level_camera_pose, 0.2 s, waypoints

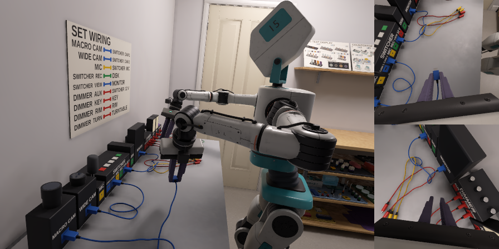R -94 374 1174, -25 93 -28, -76 -1 65, 22. L -10 362 705, -9 91 41, 97 -1 24, 19. Base. Camera 468, 2 23 97, 100 -9 0
R476594543475593472424499565022 L498590426491591541597499524019 B500500500

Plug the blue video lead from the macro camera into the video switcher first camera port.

R481593541486593466407499537022 L488590427477591536585500553000
